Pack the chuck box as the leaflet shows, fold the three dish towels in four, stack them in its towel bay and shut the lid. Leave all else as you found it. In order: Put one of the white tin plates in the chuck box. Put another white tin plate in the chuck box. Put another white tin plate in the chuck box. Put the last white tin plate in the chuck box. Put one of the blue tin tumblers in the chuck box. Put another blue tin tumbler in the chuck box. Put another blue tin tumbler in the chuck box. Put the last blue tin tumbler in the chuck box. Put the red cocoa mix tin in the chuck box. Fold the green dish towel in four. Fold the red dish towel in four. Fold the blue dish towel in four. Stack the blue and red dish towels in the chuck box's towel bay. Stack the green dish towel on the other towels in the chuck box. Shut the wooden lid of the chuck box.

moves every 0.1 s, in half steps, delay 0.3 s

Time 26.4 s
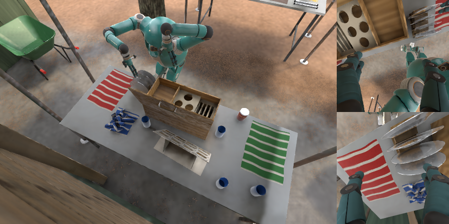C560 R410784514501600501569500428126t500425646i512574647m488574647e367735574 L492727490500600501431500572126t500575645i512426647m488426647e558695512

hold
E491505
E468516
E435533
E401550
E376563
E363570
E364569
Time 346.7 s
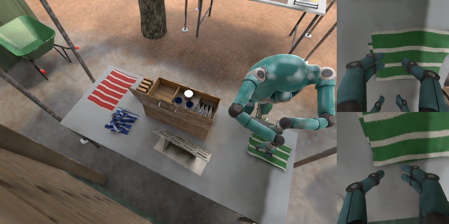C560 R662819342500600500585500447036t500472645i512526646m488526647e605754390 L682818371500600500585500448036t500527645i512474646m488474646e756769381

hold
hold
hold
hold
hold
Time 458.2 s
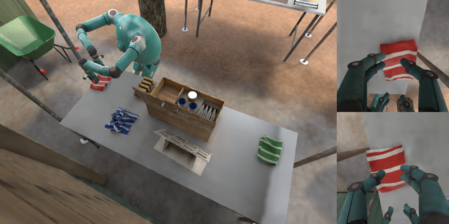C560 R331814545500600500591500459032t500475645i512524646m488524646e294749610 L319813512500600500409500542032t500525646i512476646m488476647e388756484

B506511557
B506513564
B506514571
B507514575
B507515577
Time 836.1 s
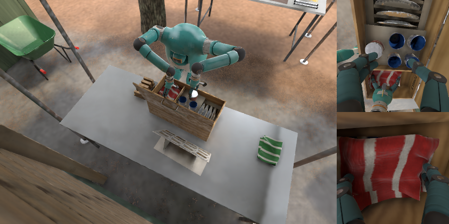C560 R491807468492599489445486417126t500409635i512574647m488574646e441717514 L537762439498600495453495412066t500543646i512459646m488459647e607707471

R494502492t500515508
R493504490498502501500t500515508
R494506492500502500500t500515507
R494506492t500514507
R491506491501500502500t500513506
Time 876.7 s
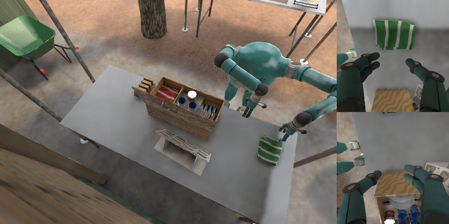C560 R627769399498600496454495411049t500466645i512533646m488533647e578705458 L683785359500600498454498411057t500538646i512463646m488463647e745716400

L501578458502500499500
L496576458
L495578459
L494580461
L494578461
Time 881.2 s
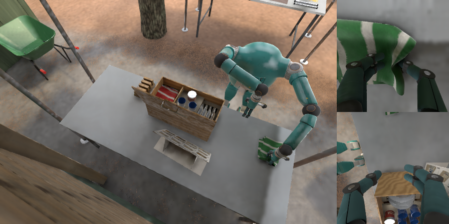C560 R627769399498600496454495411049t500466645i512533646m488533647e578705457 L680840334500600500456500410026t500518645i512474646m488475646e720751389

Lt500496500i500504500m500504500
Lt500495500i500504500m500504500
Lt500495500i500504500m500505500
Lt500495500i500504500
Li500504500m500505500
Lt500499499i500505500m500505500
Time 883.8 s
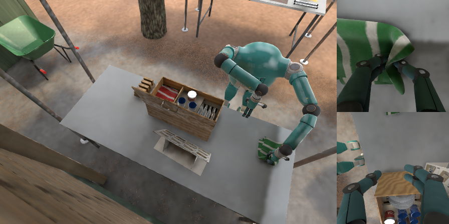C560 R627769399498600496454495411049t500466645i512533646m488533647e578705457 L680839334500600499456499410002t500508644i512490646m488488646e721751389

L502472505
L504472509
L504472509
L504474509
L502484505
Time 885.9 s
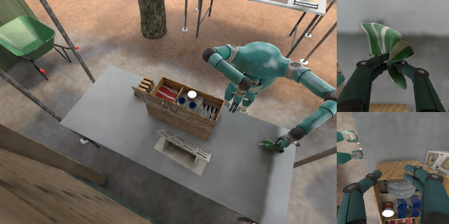C560 R604768410498600496454495411049t500466645i512533646m488533647e560705472 L686807351500600499456499410000t500507644i512491646m488489645e741726396

R444498527 L477464547
R445500529 L475468551500500500500
R445502529 L473470552
R446500526e478504543 L472472550500500500500e495476509
R446500526 L470472551
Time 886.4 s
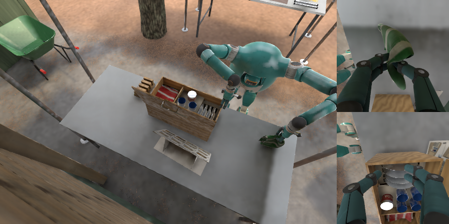C560 R590768417498600495455495411049t500466645i512533646m488533647e550707483 L683795363499600499455498411000t500507644i512491646m488489645e746719400

R447500528 L471472552500500500500
R445502529 L471472552498500501500
R445500529 L472472550
R447500528 L472472550501500502500
R448500526 L472472550501500502500
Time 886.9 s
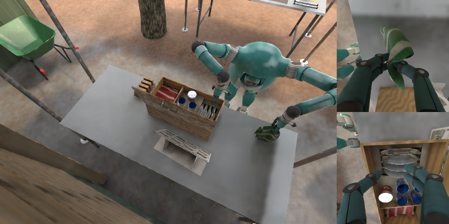C560 R575768425498600495454495411049t500466645i512533646m488533647e544709495 L675787376499600498455497411000t500507644i512491646m488489645e745713402

R464500518 L481482535
R485500507
L500500500
hold
hold
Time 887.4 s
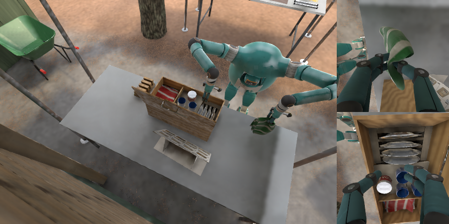C560 R562768432499600495454495411049t500466645i512533646m488533647e539713506 L668781389498600496455496411000t500507644i512491646m488489645e742709403

hold
hold
R500500500
hold
hold
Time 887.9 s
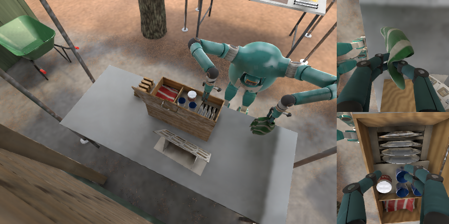C560 R561768432498600496455495411049t500466645i512533646m488533647e539713506 L668780389498600497455496411000t500507644i512491646m488489645e742709403

hold
hold
hold
hold
hold
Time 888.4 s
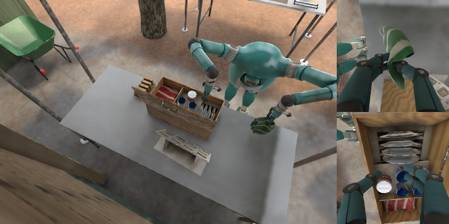C560 R561768432498600496455495411049t500466645i512533646m488533647e539713506 L668781389498600497455496411000t500507644i512491646m488489645e742709403

hold
hold
hold
hold
hold
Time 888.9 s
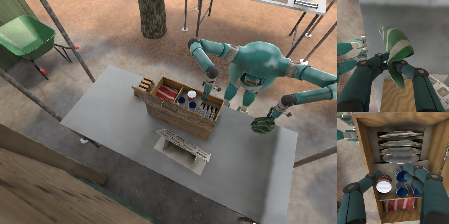C560 R561768432498600496455495411049t500466645i512533646m488533647e539713506 L668781389498600497455496411000t500507644i512491646m488489645e742709403

hold
hold
hold
hold
L480496509
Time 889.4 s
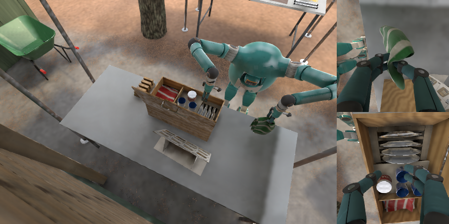C560 R561768432498600496455495411049t500466645i512533646m488533647e539713506 L668781389498600497455496411000t500507644i512491646m488489645e742709403

L460494518e462484497
Re503492503 L451494522
L452492524
L452490524
L453494523
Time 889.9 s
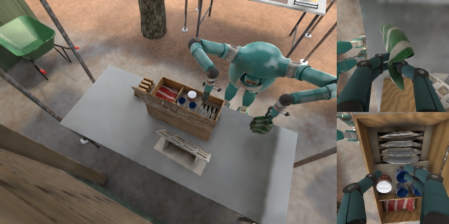C560 R562768432498600496455495411049t500466645i512533646m488533647e539713506 L664780391498600497455496411000t500507644i512491646m488489645e738708402

L451494522
L451494522
L453494523
L453492521
L453492521
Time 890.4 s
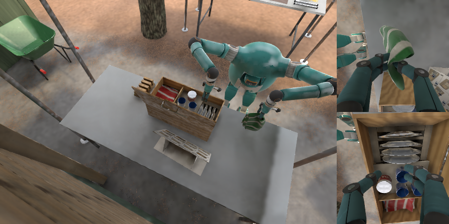C560 R561768432498600496455495411049t500466645i512533646m488533647e540712506 L651778397499600496455496411000t500507644i512491646m488489645e725705401

L453494523
L453494523
L454494520
L473496512501500502500e473494508
L491498504
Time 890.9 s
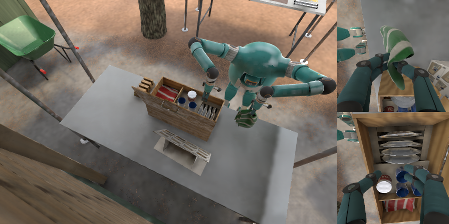C560 R561768432498600496455495411049t500466645i512533646m488533647e540712506 L638776403499600496455496411000t500507644i512491646m488489645e712704402

hold
hold
hold
hold
hold
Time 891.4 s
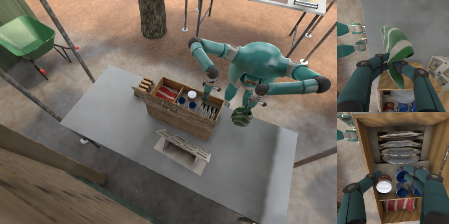C560 R561768432498600496455495411049t500466645i512533646m488533647e540712506 L632775406498600497455496411000t500507644i512491646m488489645e706703403

hold
hold
hold
hold
hold
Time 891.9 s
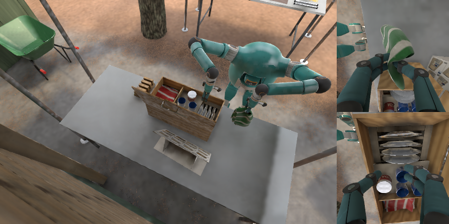C560 R561768432498600496455495411049t500466645i512533646m488533647e540712506 L632775406498600497455496411000t500507644i512491646m488489645e706703403

hold
hold
hold
L507488516498500501500
L514476531
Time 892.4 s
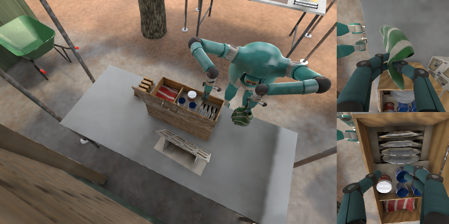C560 R561768432498600496455495411049t500466645i512533646m488533647e540712506 L632775406498600497455496411000t500507644i512491646m488489645e706703403

L517468538496500502500
L517470538
L516472536498500501500
L516472536498500501500
L517470538496500502500
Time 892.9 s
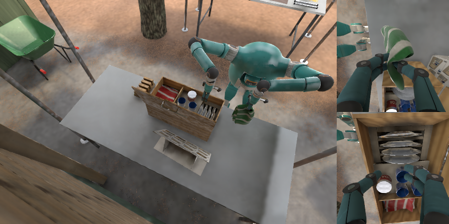C560 R561768432498600496455495411049t500466645i512533646m488533647e540712506 L634771411497600495455494411000t500507644i512491646m488489645e709699405

L519470538496500500500
L518470536496500500500
L516470536496502502500
L516470536
L516470536498500501500e511492506
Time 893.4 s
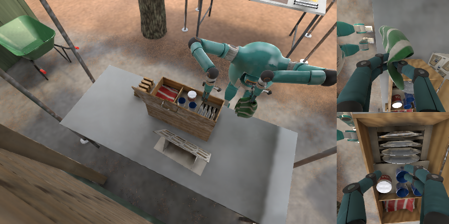C560 R561768432498600496455495411049t500466645i512533646m488533647e540712506 L639763421496600491455491411000t500507644i512491646m488489645e713693409

L516470536496500502500e510492507
R500500500 L515472533496500502500e509494505
L509482520e503498503
L503494507e502502499
hold
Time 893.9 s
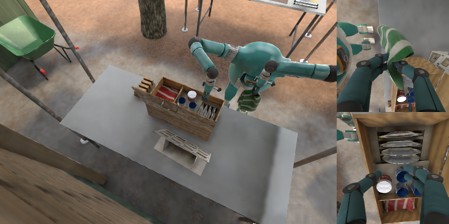C560 R561768432498600496455495411049t500466645i512533646m488533647e540712506 L644755431494599488455487412000t500507644i512491646m488489645e717689413

hold
hold
hold
hold
hold
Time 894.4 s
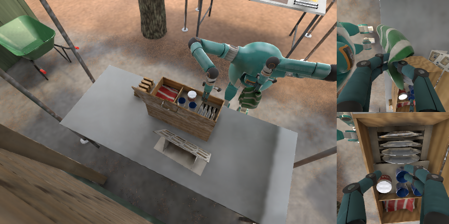C560 R561768432498600496455495411049t500466645i512533646m488533647e540712506 L645753434494599487455486412000t500507644i512491646m488489645e717689413

hold
hold
B500498500
B500495500
B500493500
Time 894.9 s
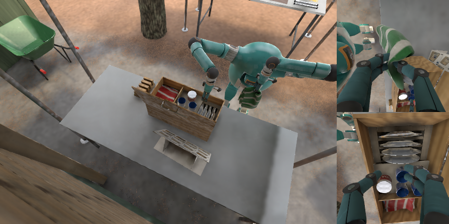C560 R561768432498600496455495411049t500466645i512533646m488533647e540712506 L645753434494599487455486412000t500507644i512491646m488489645e717689413

L496500502 B500491500
B500489500
B500487500
B500485500
B500482500
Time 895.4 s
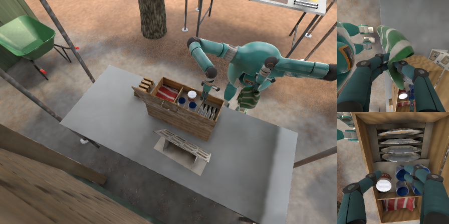C560 R559768433498600496455495411049t500466645i512533646m488533647e537712507 L642753435494599487455486412000t500507644i512491646m488489645e715689414

B500480501
B500478501
B500476500
B500474500
B500473500
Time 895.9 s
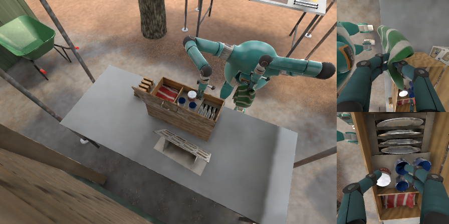C560 R551768436498600496455495411049t500466645i512533646m488533647e529712510 L634753438494599487455486412000t500507644i512491646m488489645e707689418

B500471500
B500469500
B500468501
B500467501
B500465500
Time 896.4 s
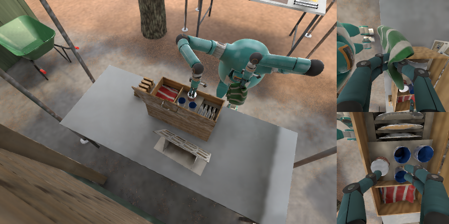C560 R538768442498600496455495411049t500466645i512533646m488533647e516712516 L621753444494599487455486412000t500507644i512491646m488489645e694689423

B500464500
B500463501
B500462501
B500461500
B499461500
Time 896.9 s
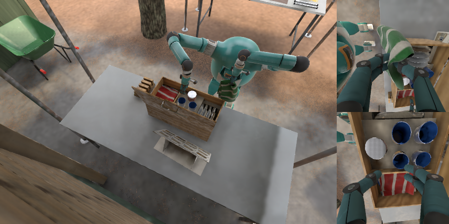C560 R521768450498600496455495411049t500466645i512533646m488533647e499712523 L605753452494599487455486412000t500507644i512491646m488489645e677689431

B499460501
B500460501
B500459500
B500460500
B500459501
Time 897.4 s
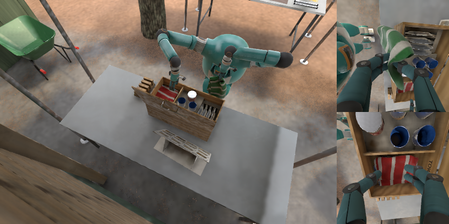C560 R502768458498600496455495411049t500466645i512533646m488533647e480712532 L586753460494599487456486412000t500507644i512491646m488489645e658689440

B500460501
B500460500
B500460500
B500461500
B500462501
